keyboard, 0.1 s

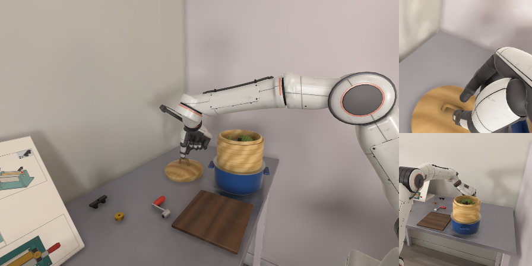R -62 324 768, -30 94 18, 44 -3 90, 5, tips 21 47 176, 23 86 177, 9 62 106, -14 57 94, -30 56 84. Base. Camera 428, 0 29 96, 100 0 0

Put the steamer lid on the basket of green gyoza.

> a2 f8 w3 z3
